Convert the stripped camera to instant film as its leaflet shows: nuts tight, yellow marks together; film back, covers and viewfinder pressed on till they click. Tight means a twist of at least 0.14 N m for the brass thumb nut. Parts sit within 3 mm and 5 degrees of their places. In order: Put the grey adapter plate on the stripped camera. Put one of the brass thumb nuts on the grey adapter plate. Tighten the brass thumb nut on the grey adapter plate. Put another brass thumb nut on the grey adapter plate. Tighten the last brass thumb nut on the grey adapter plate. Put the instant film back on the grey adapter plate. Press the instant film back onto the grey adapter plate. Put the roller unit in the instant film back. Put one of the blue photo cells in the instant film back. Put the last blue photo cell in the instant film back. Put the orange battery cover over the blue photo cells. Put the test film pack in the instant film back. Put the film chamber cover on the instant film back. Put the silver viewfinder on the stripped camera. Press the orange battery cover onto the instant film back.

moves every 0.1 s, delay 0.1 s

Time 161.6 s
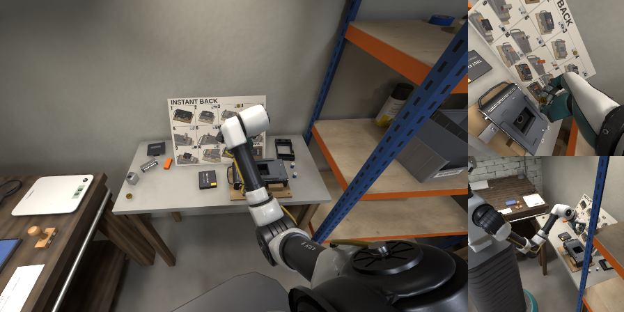C544 R519623389524597505472502596012t515534624i523562625m505560625r490543556l478542551e531619301 E474546

hold
Rt503526490m500489495
hold
hold
hold
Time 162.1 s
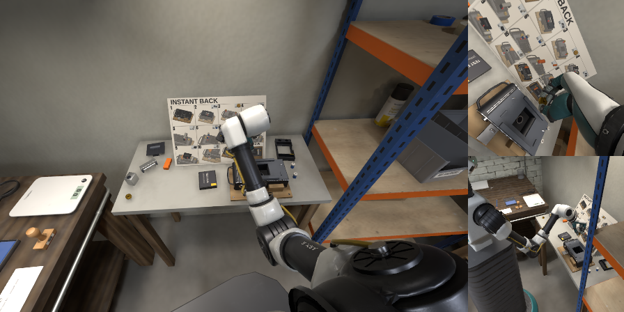C545 R521623388525597505472502596012t515533624i523561625m505560625r490543556l478542551e533619300 E474546

hold
hold
R494499497500498500500
R489501494500496500500
R486505492500494500500
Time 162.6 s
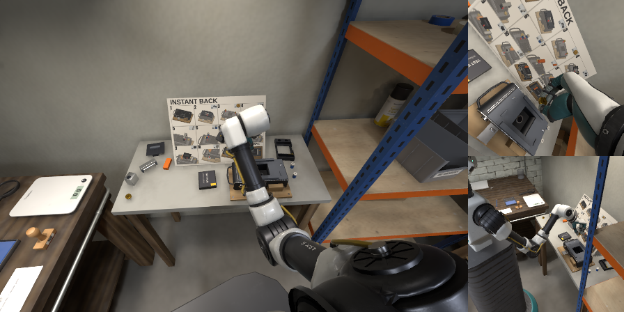C545 R520624388524597505471502596012t515533624i523561625m505560625r490543556l478542551e532619300 E474546

R487509493500493500500
R490510495500494500500
R493510496500495500500
R495515496500495500500
R495521497500496500500
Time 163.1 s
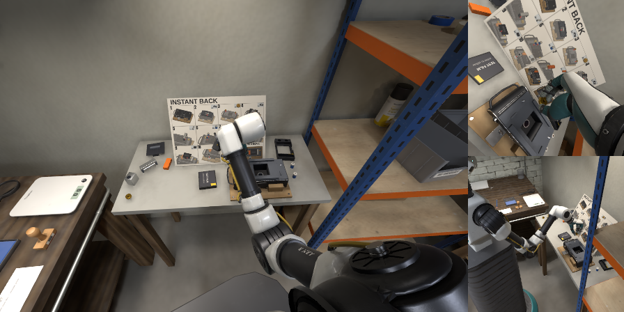C545 R514628386524597507461502592012t515533624i523561625m505560625r490543556l478542551e530621296 E474546

R496524497500497500500
R497523497
R498517498501499500500
R499511499
R499505499
